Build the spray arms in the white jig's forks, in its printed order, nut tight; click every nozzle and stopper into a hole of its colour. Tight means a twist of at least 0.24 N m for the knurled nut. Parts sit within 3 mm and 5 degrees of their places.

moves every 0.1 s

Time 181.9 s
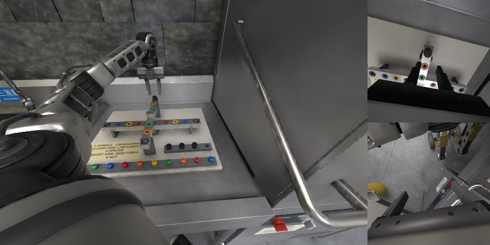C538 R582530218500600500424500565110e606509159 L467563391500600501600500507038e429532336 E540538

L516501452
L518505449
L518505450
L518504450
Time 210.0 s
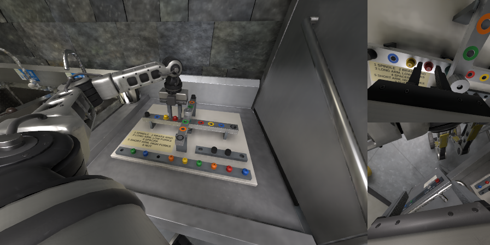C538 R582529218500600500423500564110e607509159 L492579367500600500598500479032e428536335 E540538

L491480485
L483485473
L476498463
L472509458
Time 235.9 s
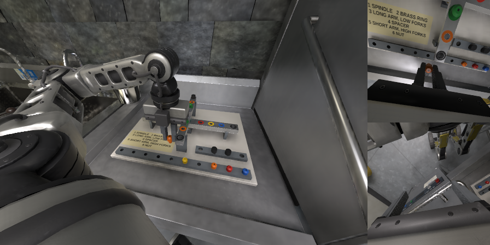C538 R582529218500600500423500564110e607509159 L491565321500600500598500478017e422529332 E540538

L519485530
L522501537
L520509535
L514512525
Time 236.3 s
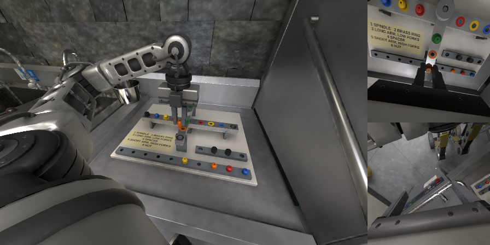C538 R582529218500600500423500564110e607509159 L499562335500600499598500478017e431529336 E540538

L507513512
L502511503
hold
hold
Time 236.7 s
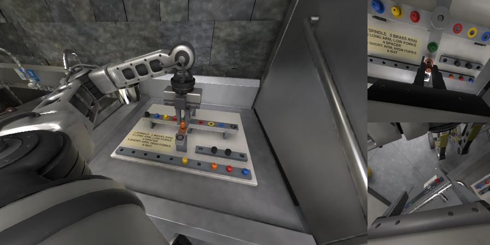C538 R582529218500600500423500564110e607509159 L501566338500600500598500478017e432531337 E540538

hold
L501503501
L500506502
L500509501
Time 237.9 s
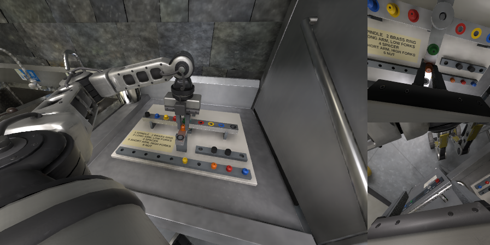C538 R582529218500600500423500564110e607509160 L501571339500600501598500478017e431532337 E540538

L501504500
L501500500
L501498500
hold
hold
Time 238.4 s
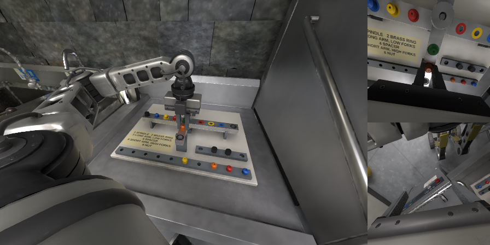C538 R582529218500600500423500564110e607509159 L501571339500600500598500478017e431532336 E540538

hold
R500501500 L500500500
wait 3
L500500500500500500515
hold
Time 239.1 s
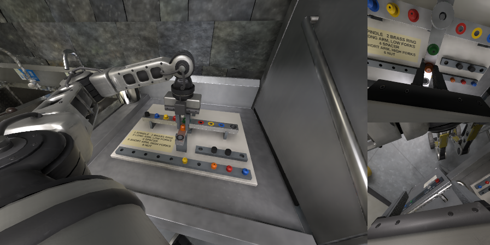C538 R582529218500600500423500564110e607509159 L501571339500600500598500478032e431532336 E540538

hold
hold
hold
L500494500
L501486499500500500503
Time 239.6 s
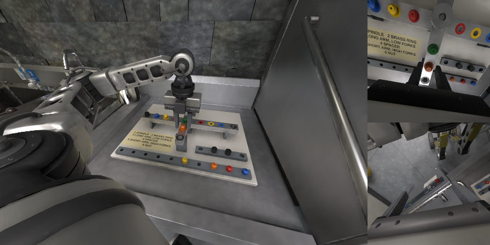C538 R582529218500600500423500564110e607509159 L501569339500600500598500478032e431532337 E540538

L501479490
L501476478
L503483464
L504496453
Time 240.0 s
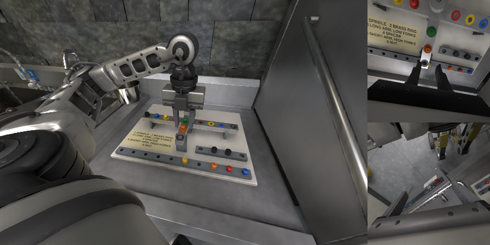C538 R582529218500600500423500564110e607509159 L502561327500600500598500478035e434529338 E540538

L502518460
L501537476
L500547490
L500546497
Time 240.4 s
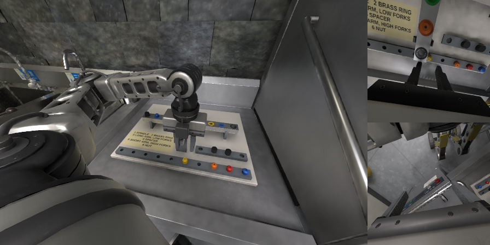C538 R582529218500600500423500564110e607509159 L502577317500600500598500478035e435534338 E540538

L500535499
L500522500
L500510500
L500503501
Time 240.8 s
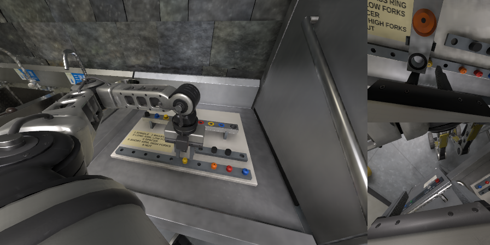C538 R582529218500600500423500564110e607509159 L502586317500600500598500478035e434538337 E540538

hold
L500500500
hold
L501502500
L501505500
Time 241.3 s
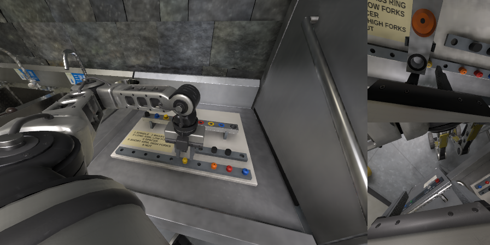C538 R582529218500600500423500564110e607509159 L503586317500600500598500478035e434538337 E540538

L501510500
L501514501
L500512501
L500508500
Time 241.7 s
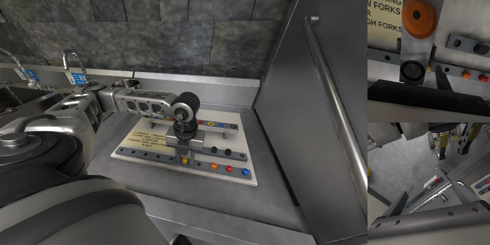C538 R582529218500600500423500564110e607509159 L503591317500600500598500478035e434540337 E540538

L500504500
hold
hold
L500500500500500500465
hold
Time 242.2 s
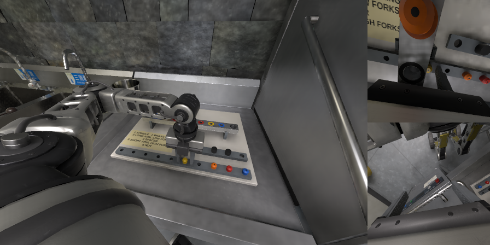C538 R582529218500600500423500564110e607509159 L503592317500600500598500478035e433540337 E540538

hold
hold
L500498500
L500492500
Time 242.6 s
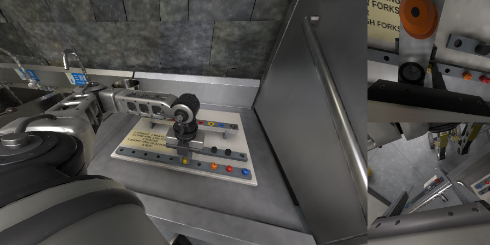C538 R582529218500600500423500564110e607509159 L503592317500600500598500478017e433540337 E540538

L500482500e501490502
L500469500
L500459500
L500451500
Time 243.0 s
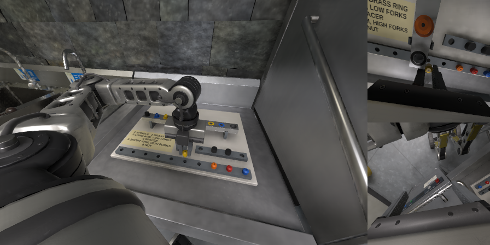C538 R582529218500600500423500564110e607508159 L503579318500600500598500478017e434535338 E540538

L502449503
Re500500499 L508455510e513480505
L515470521e514480504
L524492533
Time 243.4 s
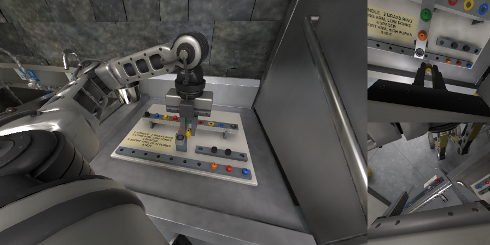C538 R582529218500600500423500564110e607508159 L506560322500600500598500478017e440526340 E540538

L529509541
L531516543
L531517544
L532517544
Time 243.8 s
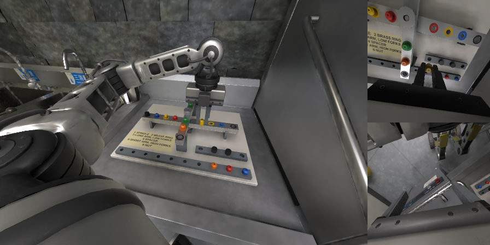C538 R582529218500600500423500564110e607508159 L519565340499600499598500478017e450529342 E540538

L531518542
L528519538
L521519530
L512518517
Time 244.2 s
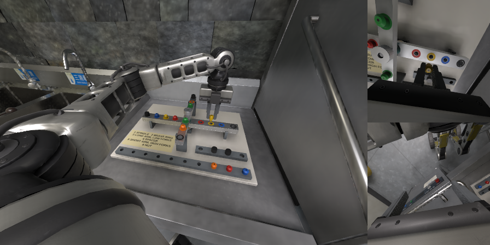C538 R582529218500600500423500564110e607508159 L531572356499600499598500478017e462531343 E540538

L504514506
L500508502
hold
hold
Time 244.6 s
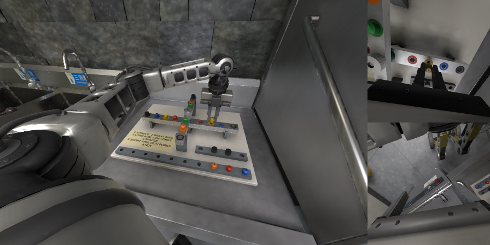C538 R582529218500600500423500564110e607508159 L532576358500600500598500478017e463532343 E540538

hold
L500503500
L500506501
L500508501
L500510500
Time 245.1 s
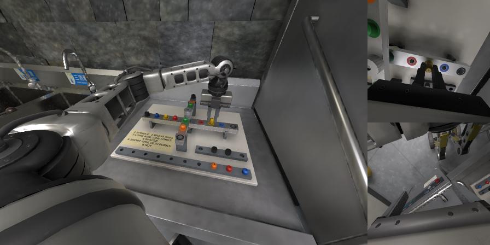C538 R582529218500600500423500564110e607508159 L532578358500600500598500478017e463533343 E540538

L501513500
L501518500
L501519500
L501521500
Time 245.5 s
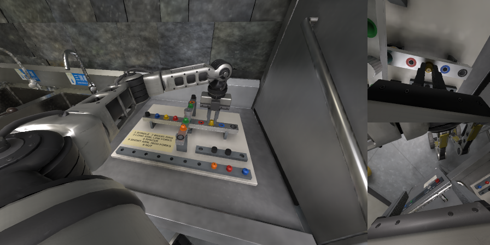C538 R582529218500600500423500564110e607509160 L533580359500600501598500478017e463535343 E540538

hold
hold
L501510500
L501503500
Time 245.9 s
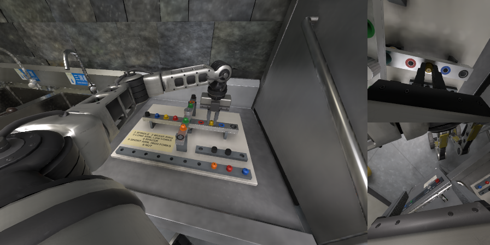C538 R582529218500600500423500564110e607509160 L532581359500600501598500478017e463535343 E540538

L501500500
L501499500
L501498500
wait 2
L501498500500500500515
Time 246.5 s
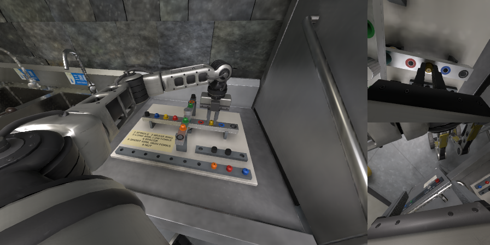C538 R582528218500600500423500564110e607508159 L532581358500600500598500478017e462535342 E540538

hold
hold
hold
L500498500
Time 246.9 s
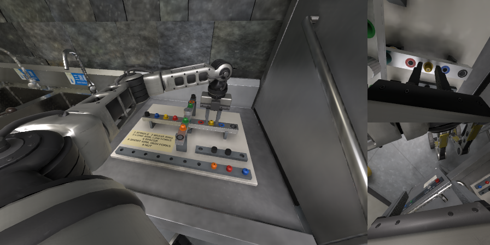C538 R582529218500600500423500564110e607508159 L532580358500600500598500478032e463534343 E540538

L500492500
L502485494500500500506
L505481485
L509487474e505492500
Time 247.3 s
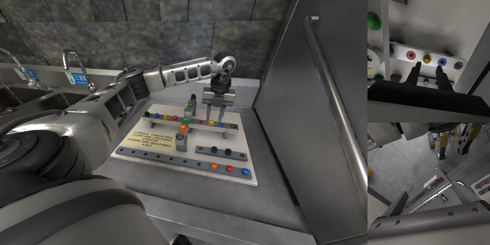C538 R582529218500600500423500564110e607508159 L534574354500600500598500478038e464532343 E540538

L513501463
L515511456
L516514454
L516515457
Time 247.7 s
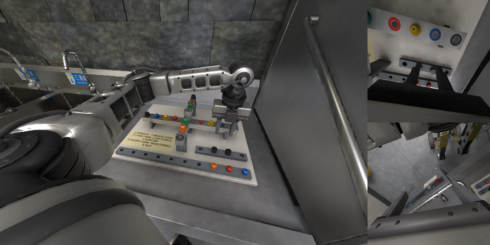C538 R582529218500600500423500564110e607509159 L541578335500600501598500478038e469533342 E540538

L513517464
L509517475
L504515488
L501511497
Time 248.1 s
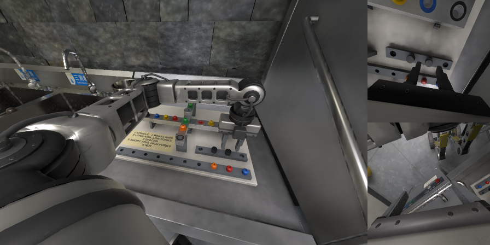C538 R582529218500600500423500564110e607509159 L544585326500600500598501478038e474537341 E540538

L500505500
hold
hold
L500502501
L501506501
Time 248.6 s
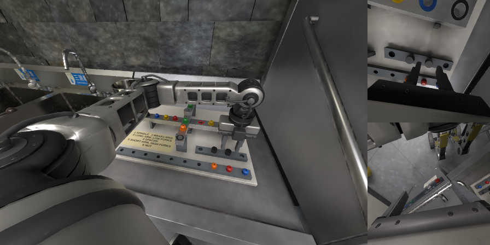C538 R582529218500600500423500564110e607509159 L544586326500600500598500478038e474538341 E540538

L501511501
L501513501
L500511500
L500508500
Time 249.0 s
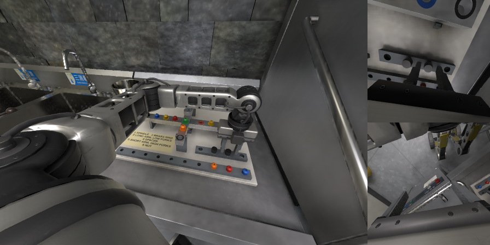C538 R582529218500600500423500564110e607509159 L544591326500600500598500478038e474540341 E540538

L500504500
hold
L500500500500500500462
hold
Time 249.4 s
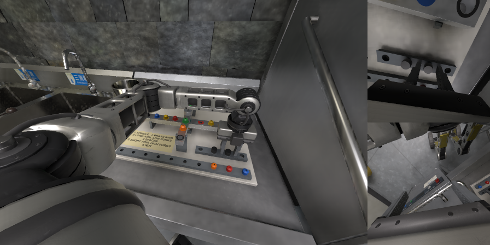C538 R582529218500600500423500564110e607509159 L544592326500600500598500478032e474541341 E540538

hold
hold
L500499500
L500495500
L500489500
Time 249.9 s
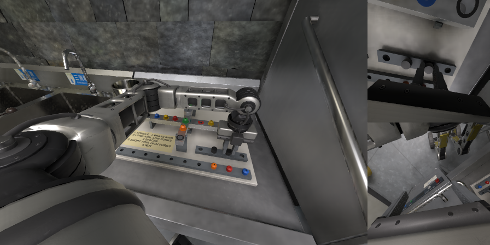C538 R582529218500600500423500564110e607509159 L544591326500600500598500478021e474540341 E540538

L502480503
L504473509
L509474521
L514478534
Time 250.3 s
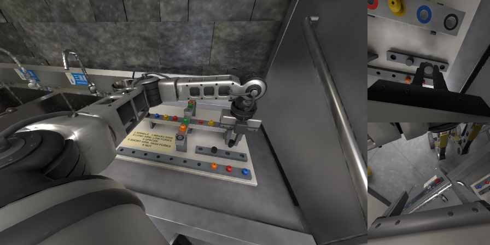C538 R582529218500600500423500564110e607509159 L546581331500600500598500478021e475535341 E540538

L517482540
L517484541
L516489537
L513495530
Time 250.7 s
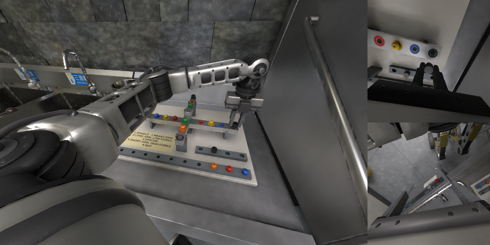C538 R582529218500600500423500564110e607509159 L553574348499600499598500478021e483531339 E540538

L508503518
L503508507
L500507502
hold
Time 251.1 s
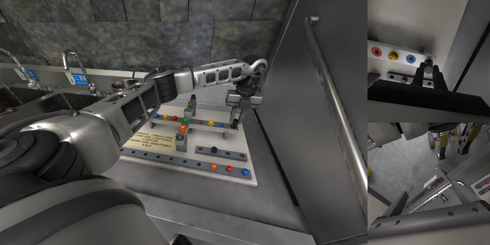C538 R582529218500600500423500564110e607509159 L555576353500600500598500478021e486531338 E540538

L500501500
hold
hold
L500503500
L500506500
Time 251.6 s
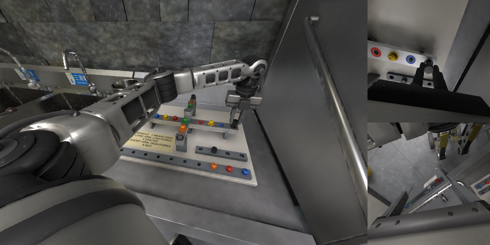C538 R582529218500600500423500564110e607509159 L555577353500600500598500478021e486531338 E540538

L500508501
L500510501
L500513500
L500514500
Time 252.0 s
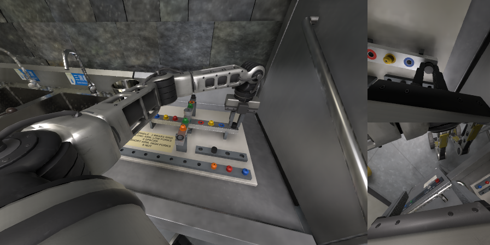C538 R582529218500600500423500564110e607509159 L555581353500600500598500478021e485533338 E540538

L501514500
L501516500
L501517500
L501516500499500500500
L500510500
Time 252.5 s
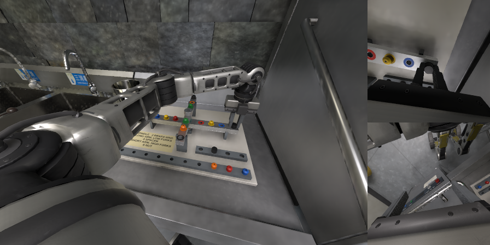C538 R582529218500600500423500564110e607509160 L556581354500600500598500478021e486534339 E540538

L500503500
L500501500
L501499500
hold
hold
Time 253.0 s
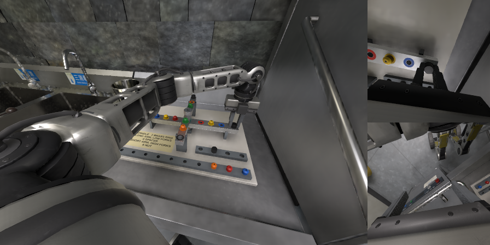C538 R582529218500600500423500564110e607509159 L555581353500600500598500478021e485533338 E540538

L501499500500500499514
hold
hold
hold
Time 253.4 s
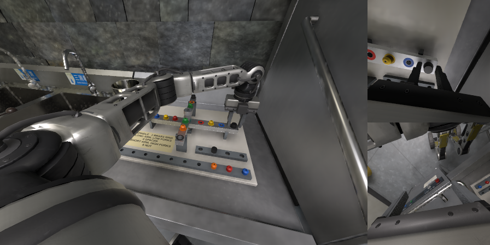C538 R582529218500600500423500564110e607509159 L556581353501600500598500478035e485533339 E540538

L500499500
L500494500
L500488498
L499482489
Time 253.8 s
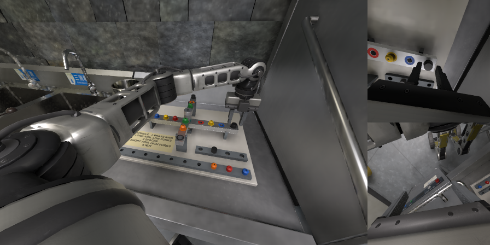C538 R582529218500600500423500564110e607509159 L556578353501600500598499478035e485532339 E540538

L498481478
L498491465
L497504454
L497510450
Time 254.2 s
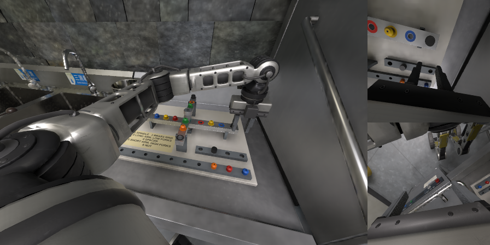C538 R582529218500600500423500564110e607509159 L554575336501600501598499478035e483531339 E540538

L497510450
L497511449
L497512451
L497513456
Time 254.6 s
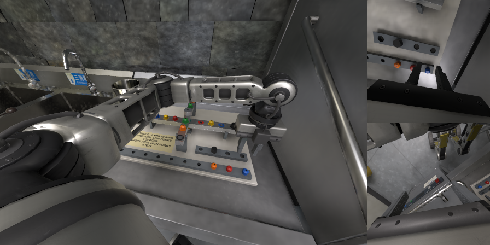C538 R582529218500600500423500564110e607509159 L553580314501600501598499478035e485535338 E540538

L497515464499500501500
L499515479
L500513492
L500507499
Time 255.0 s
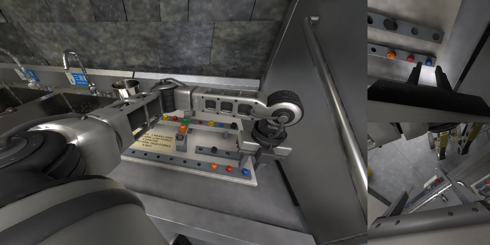C538 R582529218500600500423500564110e607509159 L552585306500600500598500478035e488539337 E540538

hold
hold
L500503501
L501507502
L501511501
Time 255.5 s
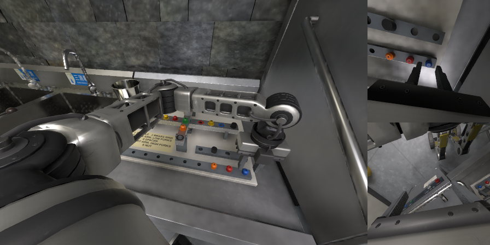C538 R582529218500600500423500564110e607509159 L553587307500600500598500478035e487540337 E540538

L501514500e499503500
L501512500
L500507501
L500503500
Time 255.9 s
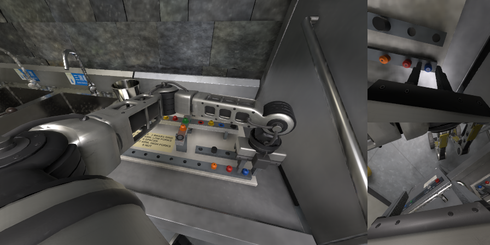C538 R582529218500600500423500564110e607509159 L553592307500600500598500478035e487541337 E540538

L500501500
hold
L500500500500500500465
hold
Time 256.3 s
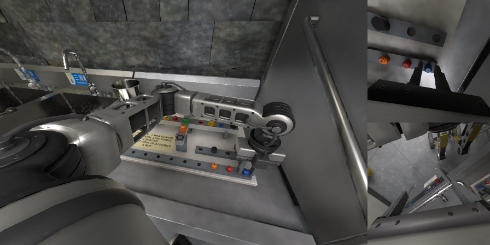C538 R582529218500600500423500564110e607509159 L553592307500600500598500478018e487541337 E540538

hold
hold
L500497500
L500492500
L500484501
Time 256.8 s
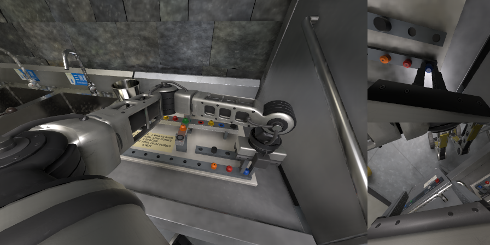C538 R582529218500600500423500564110e607509159 L553590307500600500598500478017e487540337 E540538

L500475502
L497473512
L494477528
L492483540
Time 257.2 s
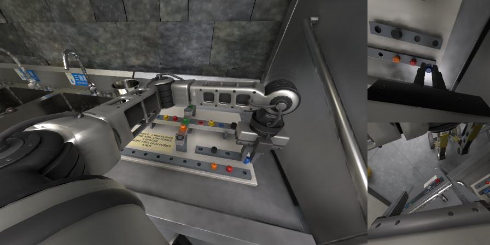C538 R582529218500600500423500564110e607509159 L551580313500600500598500478017e485535339 E540538

L491488546
L491492547
L491493547
L491493547
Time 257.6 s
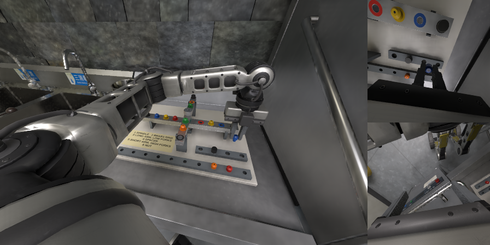C538 R582529218500600500423500564110e607509159 L548575333500600499598500478017e477532341 E540538

L491493547
L491495544
L492499539
L494504528
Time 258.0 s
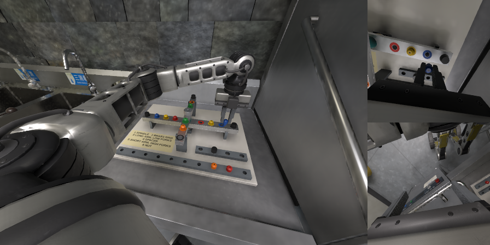C538 R582529218500600500423500564110e607509159 L544574352500600499598500478017e474531342 E540538

L498509513
L500509503
hold
hold
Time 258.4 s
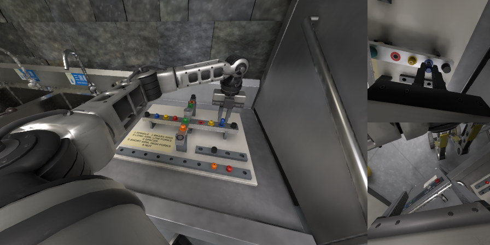C538 R582529218500600500423500564110e607509159 L543576356500600500598500478017e473532342 E540538

hold
L500503500
L500506500
L500509500
